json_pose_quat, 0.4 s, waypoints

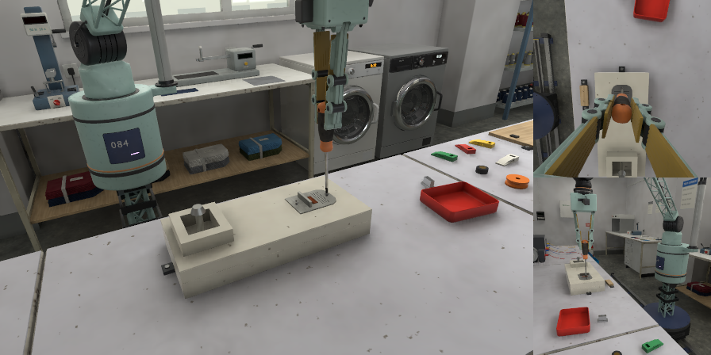R 883 363 251, 0 0 -100, 99 -14 0, 31. Camera 1455 -29 461, -82 36 -45, 43 90 -5
{"arm": {"position": [0.883, 0.363, 0.251], "rotation": [0.000, -0.756, -0.655, -0.001], "gripper": 0.031}}

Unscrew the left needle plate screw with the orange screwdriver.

{"arm": {"position": [0.881, 0.364, 0.252], "rotation": [0.000, -0.927, -0.376, -0.001], "gripper": 0.001}}
